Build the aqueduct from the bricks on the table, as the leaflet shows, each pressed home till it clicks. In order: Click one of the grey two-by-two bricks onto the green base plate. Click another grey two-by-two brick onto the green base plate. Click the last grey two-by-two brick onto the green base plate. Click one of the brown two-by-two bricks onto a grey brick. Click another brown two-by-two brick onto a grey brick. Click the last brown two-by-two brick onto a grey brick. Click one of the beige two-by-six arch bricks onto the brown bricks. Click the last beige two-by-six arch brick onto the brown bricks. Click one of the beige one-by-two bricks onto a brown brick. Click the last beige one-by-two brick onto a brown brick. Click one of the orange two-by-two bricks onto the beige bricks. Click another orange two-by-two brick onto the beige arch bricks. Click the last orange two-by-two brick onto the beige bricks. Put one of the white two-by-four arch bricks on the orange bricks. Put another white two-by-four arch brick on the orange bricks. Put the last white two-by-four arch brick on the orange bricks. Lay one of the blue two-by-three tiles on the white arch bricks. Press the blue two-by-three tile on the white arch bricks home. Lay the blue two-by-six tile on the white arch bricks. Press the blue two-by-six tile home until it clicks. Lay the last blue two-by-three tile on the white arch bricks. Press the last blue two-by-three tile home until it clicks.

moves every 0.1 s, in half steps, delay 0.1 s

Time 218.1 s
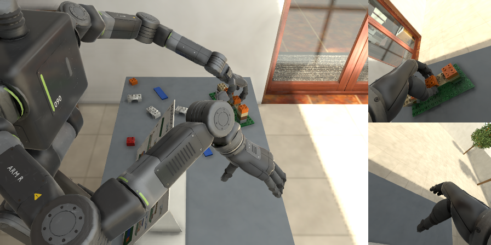C543 R537648357500600500599500485096t515488623i521606624m504606625r487607622l472604602e458610305 L556712511501600500407501463026t516473624i524433625m506432624r490457556l478458551e462639528

hold
hold
L497504498t501485496i499508498m500507498
L496496499t501500500i500500501m500501500
L497494498t500501500i500499500m500499500
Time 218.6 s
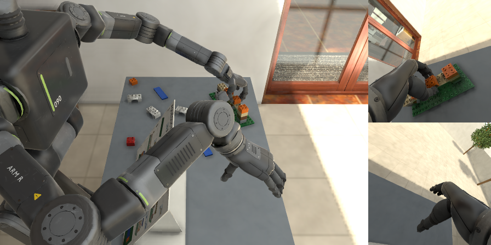C543 R538648357500600500599500485096t515488623i521606624m504606625r487607622l472604602e458610305 L556712511500600500407500463027t516474624i524432625m506432625r490457556l478458551e462638528

Lt500501500i500499500m500499500
Lt500501500i500498500m500498500
L496496499t500502500i500497500m500498500
Lt499509500i500491500m500491500r500500503l500501503
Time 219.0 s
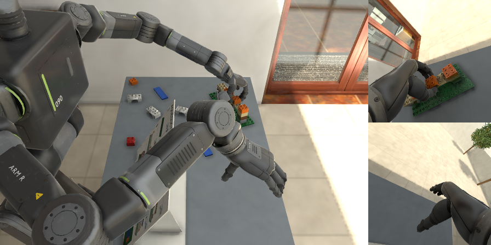C543 R538648357500600500599500485096t515488623i521606624m504606625r487607622l472604602e458610304 L555711511500600500407500463032t516476624i524429626m506429625r490457556l478458551e462638529

Lt499514500i500487499m500486500r500501504
Lt499513500i499488499m500488500r500502507l501502506
Li499493500l501501503
Lr500500503l500500503e500508497
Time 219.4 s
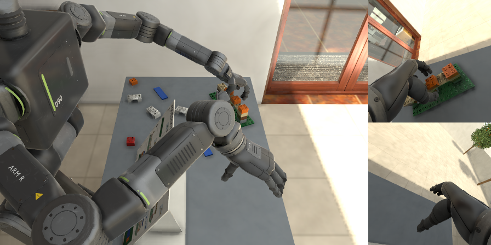C543 R538648357500600500599500485096t515488623i521606624m504606625r487607622l472604602e458610304 L555712511500600500407500463058t515489624i524416625m506416625r490459562l478460556e462638529

L500496497r500500502l500500502e493522493
Lr500500502e488532489
Le487536488
Lr500500502l501500501e488536486
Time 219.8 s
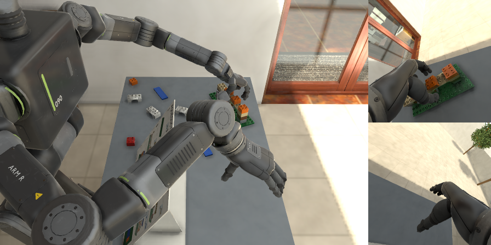C543 R538648357500600500599500485096t515488623i521606624m504606625r487607622l472604602e458610304 L556711511500600500407500463062t515492624i524415625m506415625r490459565l478460558e460642528

Le487536483
Le487538481
Ll500501501e489538477
Le490538476
